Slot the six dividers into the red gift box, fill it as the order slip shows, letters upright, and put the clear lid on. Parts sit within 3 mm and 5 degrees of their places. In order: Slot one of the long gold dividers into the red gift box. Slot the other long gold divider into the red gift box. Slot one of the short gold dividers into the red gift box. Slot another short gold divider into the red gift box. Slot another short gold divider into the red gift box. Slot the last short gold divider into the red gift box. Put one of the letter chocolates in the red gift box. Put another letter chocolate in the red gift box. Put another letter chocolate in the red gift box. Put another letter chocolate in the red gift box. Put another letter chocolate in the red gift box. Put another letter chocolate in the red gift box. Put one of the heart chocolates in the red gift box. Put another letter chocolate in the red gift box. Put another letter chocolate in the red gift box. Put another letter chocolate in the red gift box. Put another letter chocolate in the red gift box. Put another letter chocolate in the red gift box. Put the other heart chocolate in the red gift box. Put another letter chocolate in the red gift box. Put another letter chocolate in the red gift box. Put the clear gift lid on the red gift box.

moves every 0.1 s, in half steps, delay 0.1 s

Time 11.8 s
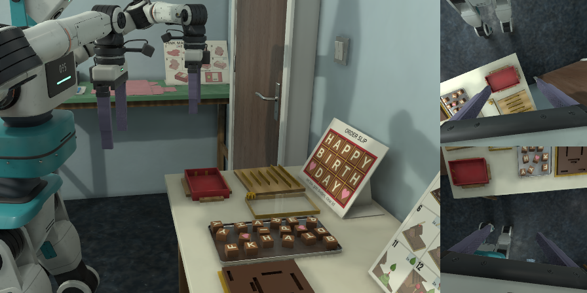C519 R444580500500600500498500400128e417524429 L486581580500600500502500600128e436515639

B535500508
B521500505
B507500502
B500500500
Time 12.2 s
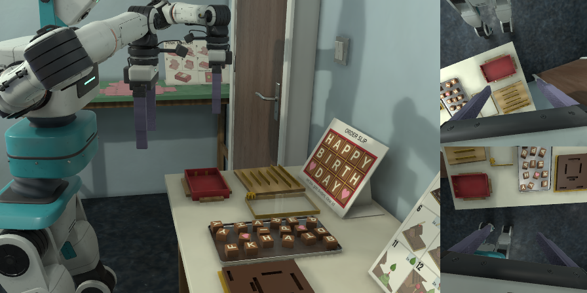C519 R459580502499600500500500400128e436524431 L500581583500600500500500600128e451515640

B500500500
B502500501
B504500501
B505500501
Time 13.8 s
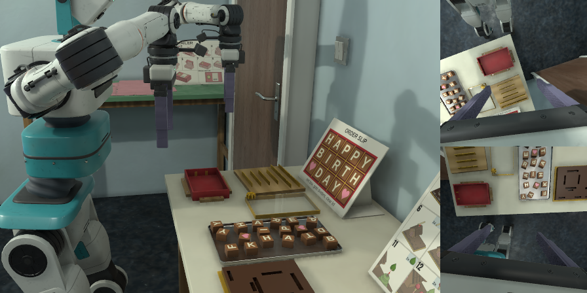C519 R471580503500600500502500400128e450524432 L510581585500600500498500600128e460515642

B510500503
B511500502
B511500502
B510500502
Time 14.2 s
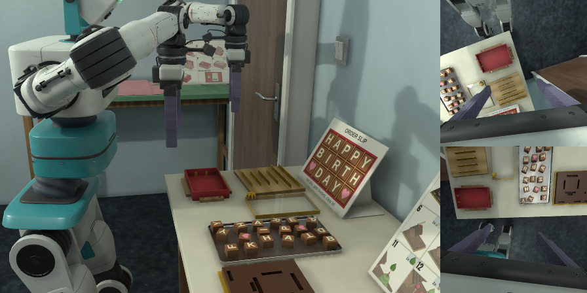C519 R476580504500600500503500400128e456524432 L514581586500600500497500600128e464515642

B509500503
B509500503
B509500502
B509500501
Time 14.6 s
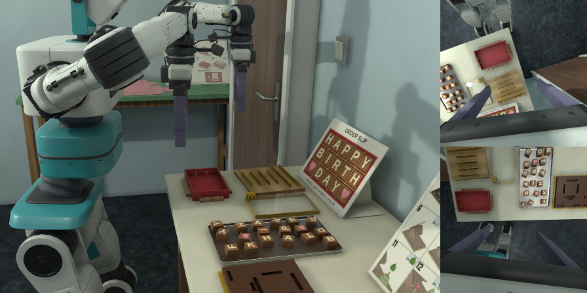C519 R480580505500600500503500400128e459524433 L518581587500600500497500600128e467515643

B508500502
B508500502
B507500502
B506500501
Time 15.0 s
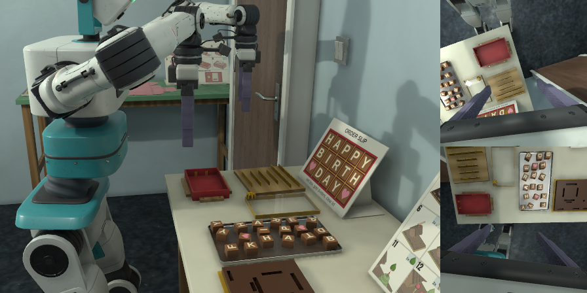C519 R484580505500600500504500400128e464524433 L521581588500600500496500600128e470515643

B505500501
B504500501
B504500501
hold
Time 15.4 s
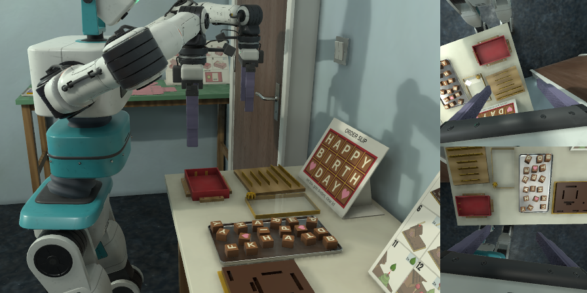C519 R486580506500600500504500400128e467524434 L523581588500600500496500600128e473515644

B502500500
hold
hold
hold
hold
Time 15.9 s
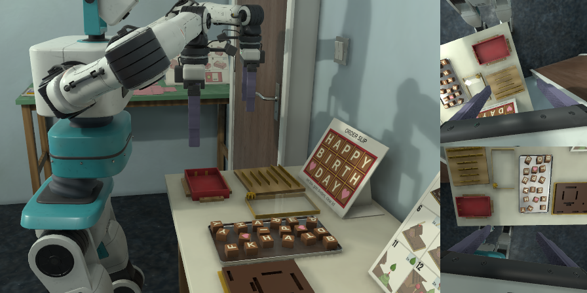C519 R487580506500600500504500400128e468524434 L524581588500600500496500600128e473515644

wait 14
R500500498 L500500500500498500495
R493500491 L506506499500492500500
R485500480 L514514496500480500476
R470500458 L531530490500456500500
R453502438 L546546485500432500468
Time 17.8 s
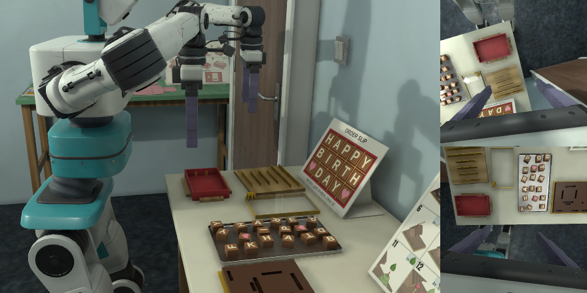C519 R485580503500600500504500400128e466525432 L525582588500600500488500599114e474516643

R446502429 L556554482500420500500
R448502433 L560558481500414498477e530520451
R463502451 L560560483500412498500e529522447
R480500473 L560558483500412498477
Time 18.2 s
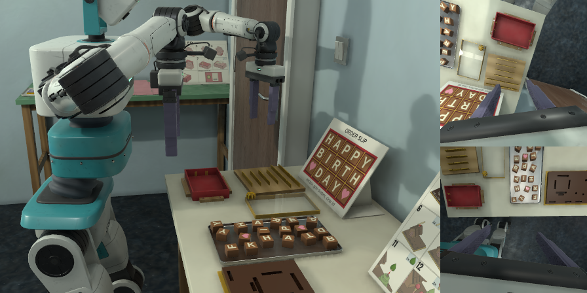C519 R474581489501600501504501400128e451532420 L537594584500600500435500576061e481520633

R490500489 L560558483500412498500
L560560481500412498479
L558558482500416498500
L552554485500424498495
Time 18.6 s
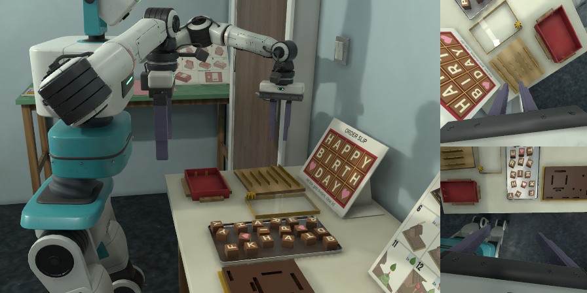C519 R471581485500600500504500400128e447534417 L552608580499600500400499510019e489533616

L537540489500448498500
L519528493500472498500
R500500500 L510526499500488498500
L504526499
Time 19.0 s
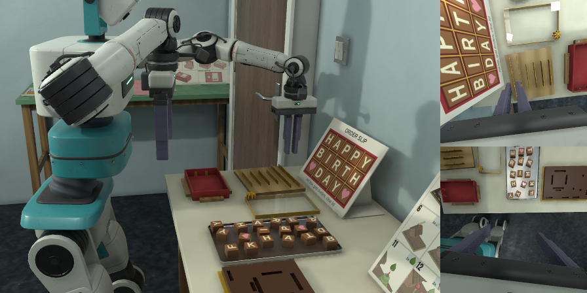C519 R471581485500600500504500400128e447534417 L558617578500600500403500475014e491541608

L500524500500500500500
L500520500
L502512500
L500508500
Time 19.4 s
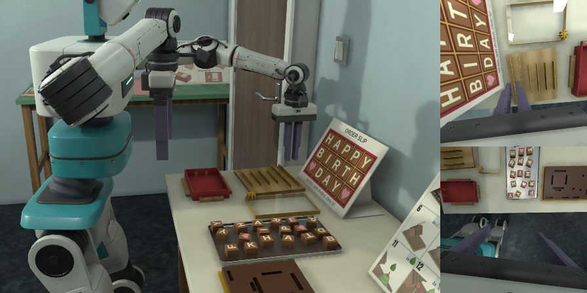C519 R471581485500600500504500400128e447534417 L559622578500600500403500475014e491543608

hold
hold
hold
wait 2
L499504504
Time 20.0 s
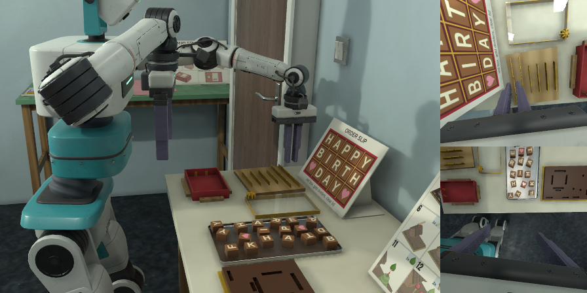C519 R471581485500600500504500400128e447534417 L559623578500600500403500475014e491543608

L495508509
L497518506500498500500
L500528502
L500534500
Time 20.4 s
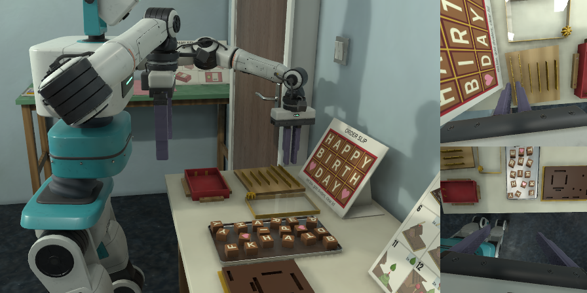C519 R471581485500600500504500400128e447534417 L558626579500600500403500474014e491543610

L500534500
L500534500
L500530500
L500522500
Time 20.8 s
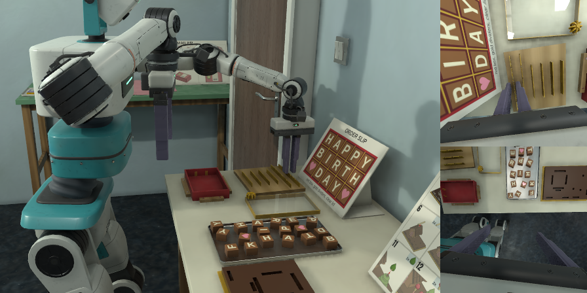C519 R471581485500600500504500400128e447534417 L558633579500600500403500474014e491548609

L500512500
hold
hold
hold
L502500500500500500486
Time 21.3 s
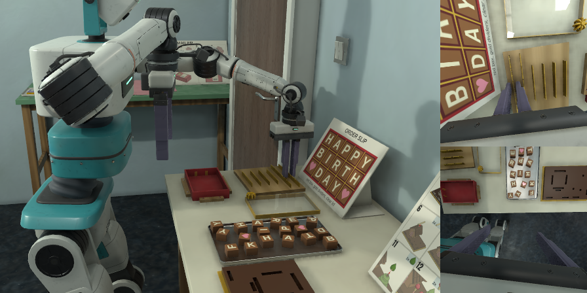C519 R471581485500600500504500400128e447534417 L558635579500600500403500474014e491550608

hold
hold
hold
hold
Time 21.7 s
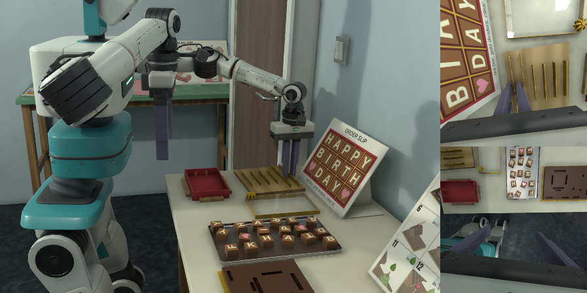C519 R471581485500600500504500400128e447534417 L558635579500600500403500474004e491550608

L500500500
hold
hold
L500490500500500500505
L500476500
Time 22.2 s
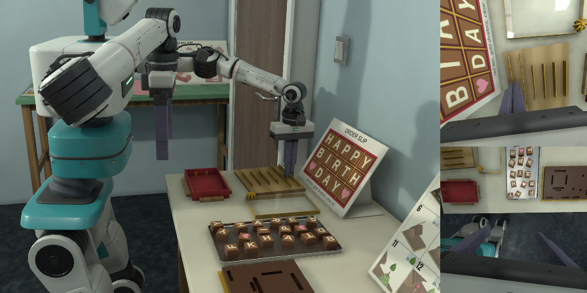C519 R471581485500600500504500400128e447534417 L558635579500600500403500474001e491550608

L498462500
L494454499
L471468492e494450529
L443486486500502500500
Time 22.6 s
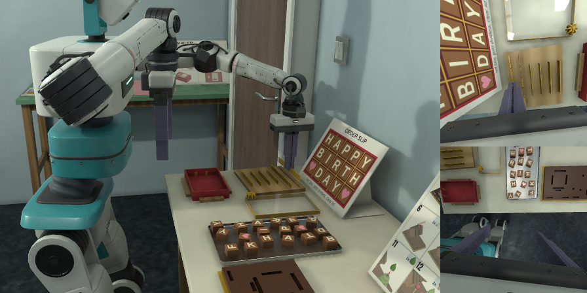C519 R471581485500600500504500400128e447534417 L557628579500600500403500474001e491545610

L417496481500504500500
L400500476
L389500471500504502500
L382500468
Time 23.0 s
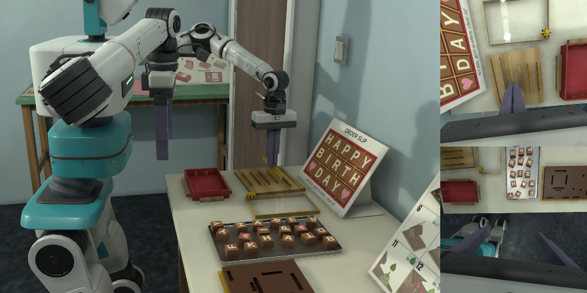C519 R471581485500600500504500400128e447534417 L538626574501600500403501476001e487529624

L378500469500504502500e480452515
L379502471e482454504
L385502472500504502500e485462496
L393502473e488468490
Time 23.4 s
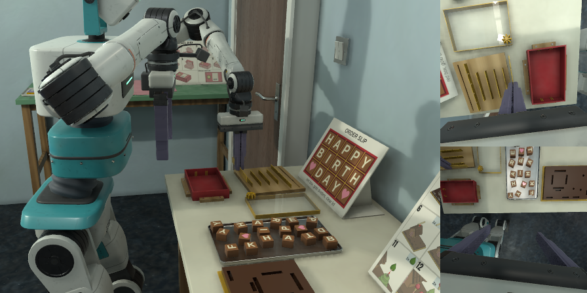C519 R471580485500600500504500400128e447534417 L511626567501600500402501479001e482519625

L420504479e492480489
L454504488498502502500e497492492
L481506495
L496510499
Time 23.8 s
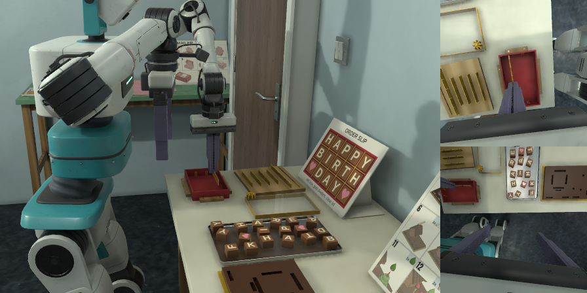C519 R471581485500600500504500400128e447534417 L496627564501600500402501480001e481516623

L500510500
L500508500
hold
hold
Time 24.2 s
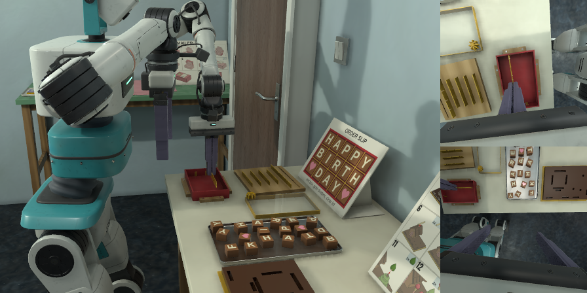C519 R471581485500600500504500400128e447534417 L496629564500600500402500480001e482517623

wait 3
L502504498
L504508497
L502516498
L500522498
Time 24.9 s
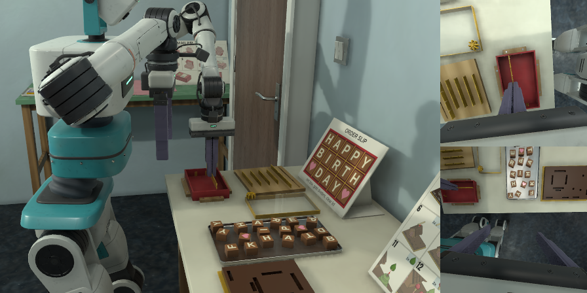C519 R471581485500600500504500400128e447534417 L497630563500600500402500480001e483518622

L498524500
L500524500
L500518500
L500510500
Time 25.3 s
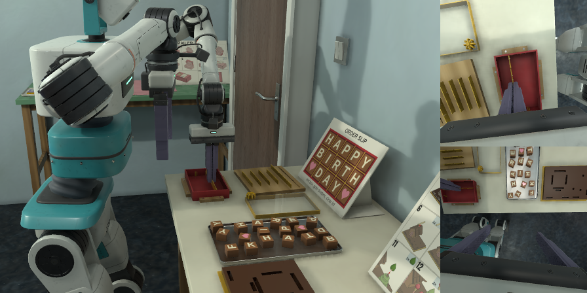C519 R471581485500600500504500400128e447534417 L496635563500600500402500480001e484520621

L500504500
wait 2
L500502500500500500512
L500500500
hold
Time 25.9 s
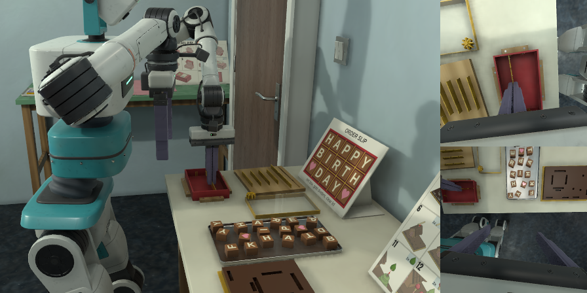C519 R471581485500600500504500400128e447534417 L496636563500600500402500480006e484521620

hold
hold
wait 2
L500492500
L500482500
